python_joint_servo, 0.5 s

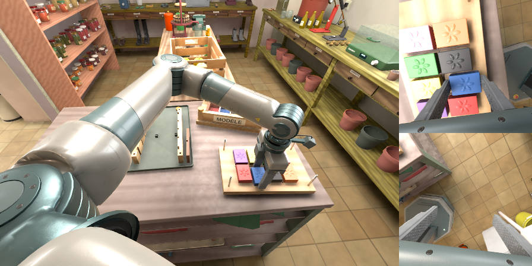R joints 101 73 -89 130 -80 97 -123, 432 -379 1031, 0 0 -100, 0 -100 0, 128. L joints 86 25 -97 114 -98 85 34, 517 60 882, 2 2 -100, -82 -57 -3, 69. Torso joints 698. Base. Head 34 45. Camera 123 45 1426, 58 40 -71, 56 -83 0
right.servo_j([1.766, 1.282, -1.546, 2.268, -1.392, 1.696, -2.144])
right.gripper.move(0.128)
left.servo_j([1.508, 0.434, -1.692, 1.986, -1.709, 1.477, 0.599])
left.gripper.move(0.069)
torso.move(0.698)
base.move(0.000, 0.000, 0.000)
head.move(0.599, 0.780)

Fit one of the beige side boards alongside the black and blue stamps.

right.servo_j([1.766, 1.282, -1.545, 2.268, -1.392, 1.697, -2.143])
left.servo_j([1.551, 0.399, -1.724, 2.033, -1.775, 1.530, 0.687])
